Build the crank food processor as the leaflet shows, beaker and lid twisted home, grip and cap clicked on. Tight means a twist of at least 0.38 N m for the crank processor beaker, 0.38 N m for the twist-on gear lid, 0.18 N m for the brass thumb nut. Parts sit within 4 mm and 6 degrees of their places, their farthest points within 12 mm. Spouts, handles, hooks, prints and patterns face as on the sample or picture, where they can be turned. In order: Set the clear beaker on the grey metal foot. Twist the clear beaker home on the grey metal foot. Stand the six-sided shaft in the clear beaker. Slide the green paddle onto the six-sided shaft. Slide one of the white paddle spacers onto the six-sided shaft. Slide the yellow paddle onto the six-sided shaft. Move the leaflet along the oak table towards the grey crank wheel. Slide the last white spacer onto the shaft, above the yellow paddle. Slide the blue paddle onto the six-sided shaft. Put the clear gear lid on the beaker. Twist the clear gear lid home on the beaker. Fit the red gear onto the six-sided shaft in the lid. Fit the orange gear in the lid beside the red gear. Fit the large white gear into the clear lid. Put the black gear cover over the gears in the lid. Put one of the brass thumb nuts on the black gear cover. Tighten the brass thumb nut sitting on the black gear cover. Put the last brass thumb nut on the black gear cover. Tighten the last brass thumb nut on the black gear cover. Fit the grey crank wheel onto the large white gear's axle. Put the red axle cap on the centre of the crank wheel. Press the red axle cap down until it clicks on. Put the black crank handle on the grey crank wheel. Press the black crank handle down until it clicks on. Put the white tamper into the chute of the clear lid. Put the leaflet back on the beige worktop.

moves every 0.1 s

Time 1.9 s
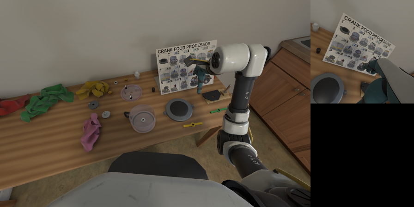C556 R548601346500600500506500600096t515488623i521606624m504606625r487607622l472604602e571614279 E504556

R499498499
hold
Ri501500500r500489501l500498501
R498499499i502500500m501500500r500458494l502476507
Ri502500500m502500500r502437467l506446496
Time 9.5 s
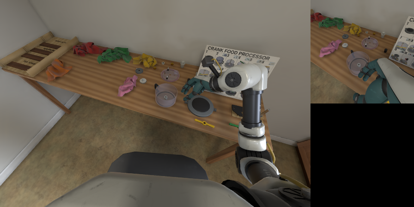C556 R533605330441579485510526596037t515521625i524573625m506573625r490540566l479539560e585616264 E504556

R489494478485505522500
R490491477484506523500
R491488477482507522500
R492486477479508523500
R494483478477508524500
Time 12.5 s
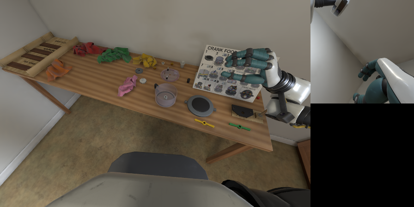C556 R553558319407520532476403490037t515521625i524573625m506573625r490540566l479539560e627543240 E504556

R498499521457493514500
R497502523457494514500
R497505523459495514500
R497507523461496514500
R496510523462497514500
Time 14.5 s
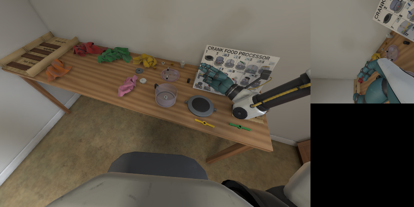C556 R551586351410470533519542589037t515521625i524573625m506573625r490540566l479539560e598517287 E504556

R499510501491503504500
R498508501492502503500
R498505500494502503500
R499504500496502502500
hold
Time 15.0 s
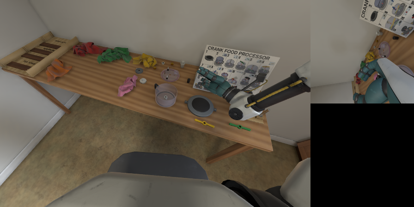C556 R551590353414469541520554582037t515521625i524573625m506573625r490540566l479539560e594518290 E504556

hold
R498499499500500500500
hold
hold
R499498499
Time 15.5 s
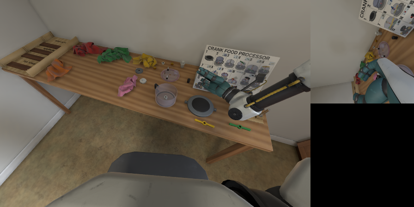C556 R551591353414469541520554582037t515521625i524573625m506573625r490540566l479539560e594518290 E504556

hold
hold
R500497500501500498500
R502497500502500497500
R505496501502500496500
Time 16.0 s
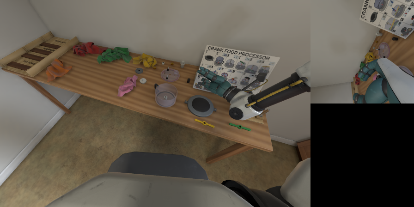C556 R552590353413471541521553582037t515521625i524573625m506573625r490540566l479539560e595518289 E504556

R507496501502500495500
R508494501503500493500
R509494500504500491500
R511494501505500490500
R513494501505501489500
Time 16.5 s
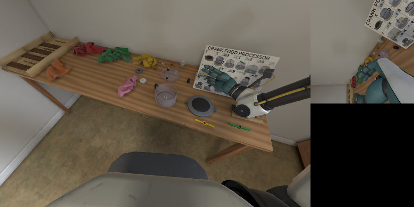C556 R557589354410480539527545585037t515521625i524573625m506573625r490540566l479539560e602517282 E504556

R515494501505501488500
R516494500505500487500
R518494500506500486500
R519495499506500485500
R520496499506500484500
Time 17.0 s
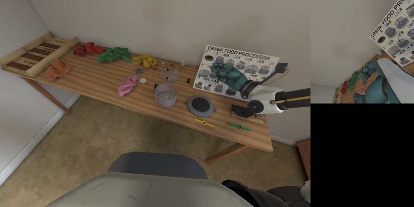C556 R566588354408497539536529589037t515521625i524573625m506573625r490540566l479539560e613519268 E504556

R521498498506500483500
R522500498506501482500
R523501497506501482500
R522503497506500482500
R522506496505499481500
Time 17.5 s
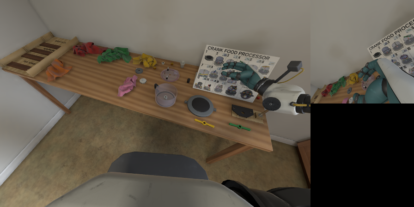C556 R578589354411522540542506590037t515521625i524573625m506573625r490540566l479539560e623529251 E504556

R522509496505500481500
R521511496504500481500
R519513496503499481500
R517516496503498480500e504547474
R514519497502498481500e500548478
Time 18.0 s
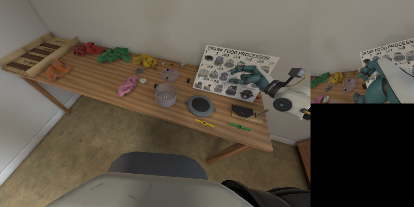C556 R591597352422548541539486591037t515521625i524573625m506573625r490540566l479539560e627550235 E504556

R511521497501498482500e497548484
R508523498501497482500e493549489
R504523499500496483500e490547494
R501525500499495484500
R498525501499494484500
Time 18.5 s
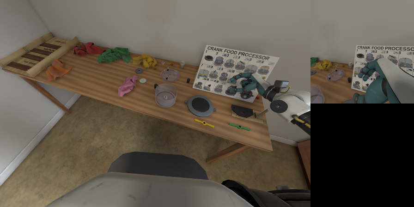C556 R596611351438569537527474593037t515521625i524573625m506573625r490540566l479539560e623576230 E504556

R497527502498492482500
R495529502498490480500
R493529502497488479500
R491527502497487480500
R488525503497486481500
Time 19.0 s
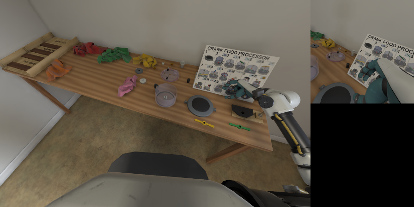C556 R595626351459588525500473596037t515521625i524573625m506573625r490540566l479539560e612599236 E504556

R485523503497486482500
R483520503496485484500
R482517503496485486500
R480513503497485488500
R479511503497485489500
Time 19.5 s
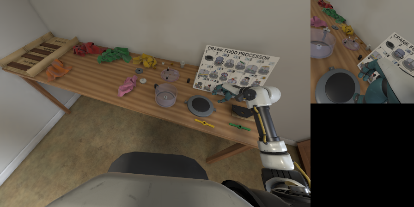C556 R588637352479597511468483593037t515521625i524573625m506573625r490540566l479539560e597613248 E504556

R478508503497485490500
R478506502497485491500
R479503502497486492500
R481502501498486493500
R482500501498487494500
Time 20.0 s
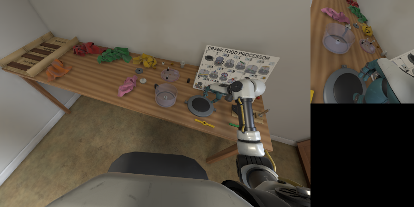C556 R578641353493600503443493582037t515521625i524573625m506573625r490540566l479539560e584619259 E504556

R484499501498489495500
R485498500499491497500
R488498500499492497500
R490498500499494498500
R492498500499496498500
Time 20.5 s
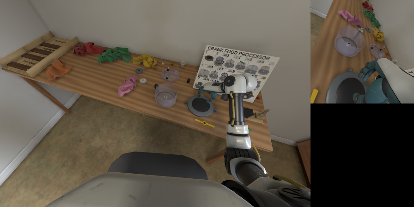C556 R572641353499600500430499572037t515521625i524573625m506573625r490540566l479539560e576620265 E504556

R495498499500498499500
hold
hold
hold
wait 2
R498497499
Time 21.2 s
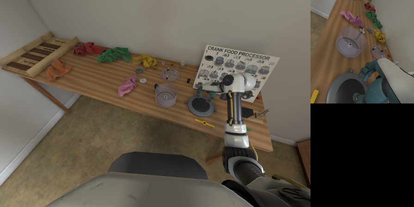C556 R571641353500600500429500570037t515521625i524573625m506573625r490540566l479539560e575620266 E504556

hold
hold
hold
R485499505500496500500
R470500511500493500500
R457501516500490500500
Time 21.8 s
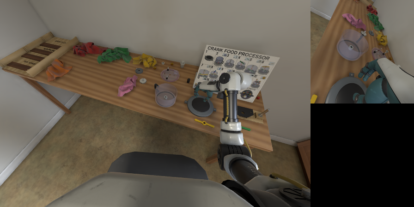C556 R565641356499600500426500567037t515521625i524573625m506573625r490540566l479539560e569621270 E504556

R452501518500489499500
R450501519500488499500
R450500519500488500500
R451501518500488500500
R451502519501489500500
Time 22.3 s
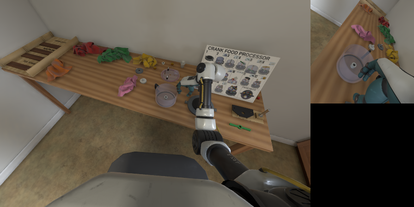C556 R541643365500600499413500550037t515521625i524573625m506573625r490540566l479539560e547617282 E504556

R451503519501489500500
R452505518500489500500
R459506515500490500500
R468506511501492500500
R482503506
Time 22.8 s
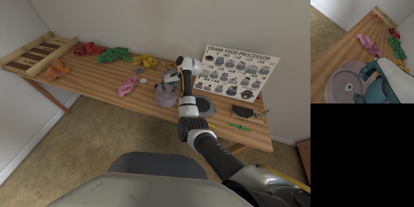C556 R519646373500600499406500534037t515521625i524573625m506573625r490540566l479539560e534607291 E504556

hold
hold
R500498498500500500500
R499499499
hold
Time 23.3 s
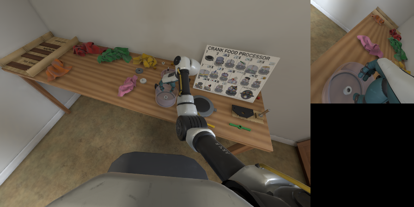C556 R518647374500600500405500533037t515521625i524573625m506573625r490540566l479539560e533607292 E504556

hold
R499508499
R499517499
R500524499
R499525500
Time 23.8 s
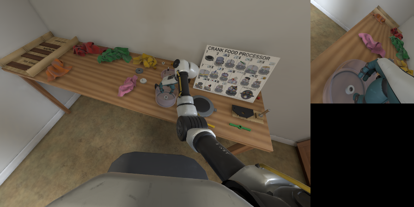C556 R518653374500600499405500533037t515521625i524573625m506573625r490540566l479539560e534607292 E504556

R499526500
R499525499
R499521499
R499517499
R499509499
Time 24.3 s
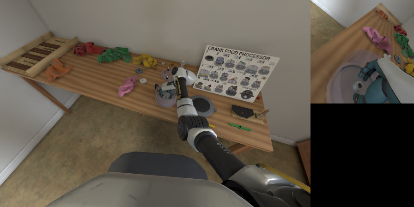C556 R518666374500600499405500533037t515521625i524573625m506573625r490540566l479539560e535607292 E504556

hold
R499499499
hold
hold
Rt500506500i500495500m500495500
hold
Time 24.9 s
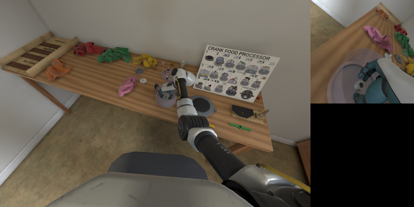C556 R518667374500600500405500533032t515523625i524570625m506570625r490540566l479539560e535607292 E504556

Rt500506500i500495500m500495500
Rt500505500i500495500m500495500
Rt500505500i500495500m500495500
Rt500505500i500495500m500495500
Rt500499500i500495500m500495500
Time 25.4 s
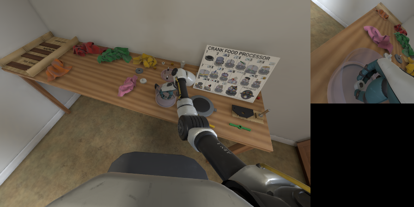C556 R518667374500600500405500533019t515529625i524563626m506563626r490540566l479539560e535607292 E504556

Rt500499500i500495500m500495500
Rt500504499i500499499m500499499
Rt501511497i499499499m500498498r500500498l500500499
Rt501516496i499497499m500497498r500500497l500500497
Ri499495499m500495498
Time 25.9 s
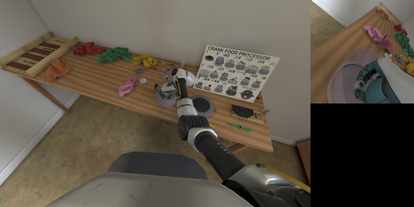C556 R518667374500600500405500533016t515531624i524562626m506562625r490540564l479539558e535607292 E504556

Rt501512497i499494498r500500497l501500497
Rr500500497
Rr500500497l501501498
Rr500500497l500500498
hold
R500496499500501500500r500501497l500500498
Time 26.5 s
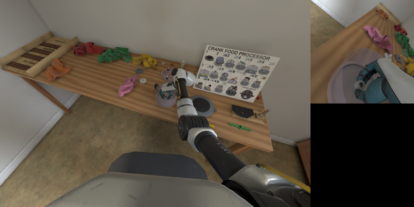C556 R518667374500600500406500533016t515531624i524562625m506562625r491540559l479539554e535607292 E504556

R503487498500503500500
R507478497501506499500
R511479496501511499500t500511497r499501498l500501499
R514486495500516500500
R516492495500519500500
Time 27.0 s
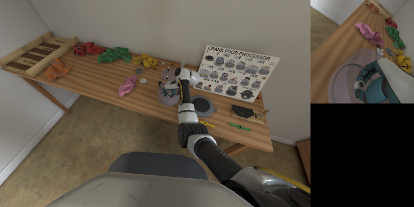C556 R523660373500600500413500550016t515531624i524562625m506562626r490542556l479541552e535612286 E504556

R518494495500520500500t501511497m500494497r500502499l500501499
R518496494500520500500
R518496495500520500500
R517495495500520500500
R518495495501520500500
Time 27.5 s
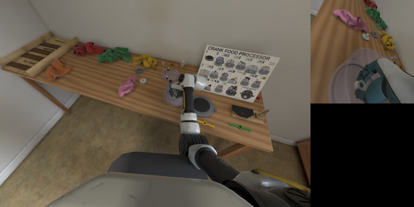C556 R533658371500600500436500577016t515531624i524562625m506562625r490543556l478542551e536619278 E504556

R518496494501519500500
R519496494500520499500
R519495494500520499500
R518495494500519500500
R518496494500519500500
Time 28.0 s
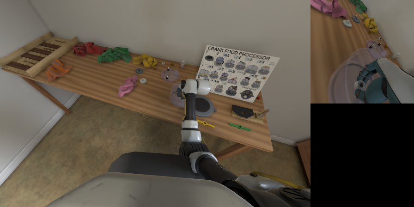C556 R543657368500600500466500594016t515531624i524562625m506562625r490543556l478542551e536623271 E504556

R518496494500520499500
R518495494500520499500
R517495494501519500500
R518495495501520500500
R519496494500520499500
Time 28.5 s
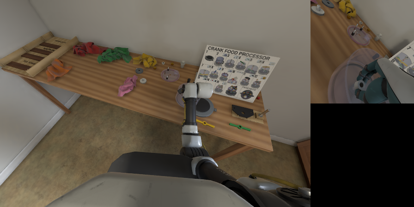C556 R553656366500600500502500600016t515531624i524562625m506562625r490543556l478542551e537626267 E504556

R519495494500520499500
R518495494500520499500
R518495495500520500500
R518496494500519500500
R519496494500519500500
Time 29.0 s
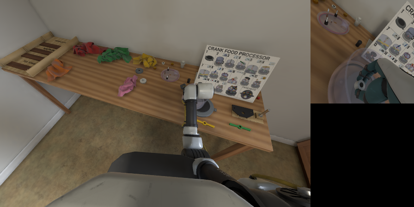C556 R563655363500600500536500593016t515531624i524562625m506562625r490543556l478542551e537626265 E504556

R518496494500520499500t502511497
R518495494500520499500
R518495494500520499500
R519495495500520500500
R518496495500519500500
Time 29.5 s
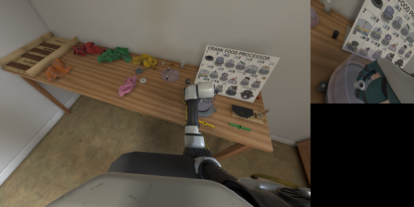C556 R573654361500600500567500575016t515531624i524562625m506562625r490543556l478542551e540626266 E504556

R514499495500516499500
R510503496500511499500
R505502498500506500500
hold
hold
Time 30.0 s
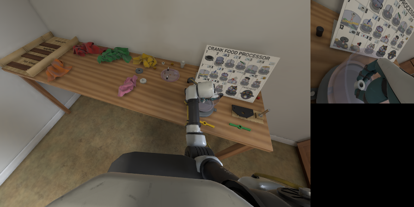C556 R577656360500600500576500564016t515531624i524562625m506562625r490543556l478542551e541626268 E504556

R498498499500500499500
hold
hold
hold
R499498499
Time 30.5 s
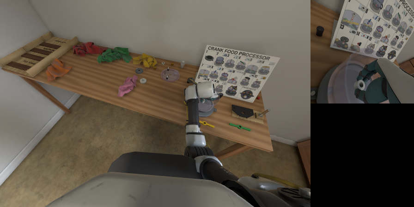C556 R577656360500600500576500564016t515531624i524562625m506562625r490543556l478542551e541626268 E504556

R499500499499500499500
R499502499498500498500
R498502499498499497500
R498503499498499497500
R498503499499500497500
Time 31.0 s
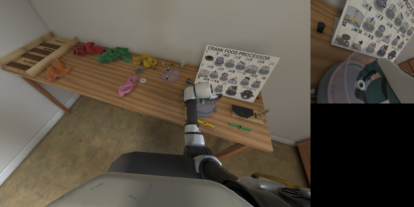C556 R577658360504600497576499565016t515531624i524562625m506562625r490543556l478542551e540625268 E504556

R498502499499500498500
R498502499499500499500
R499503499
R499503499
R499503499
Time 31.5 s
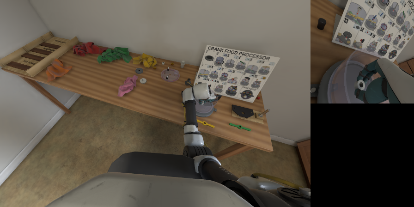C556 R577661360505600496576499565016t515531624i524562625m506562625r490543556l478542551e540625268 E504556

R499502499
R499501499
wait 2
Rt501508498i499496499m500495498
Rt500503499i500499499m500498499
Rt500499500i500501500m500501500
R499496499t500497500i500503500m500503500
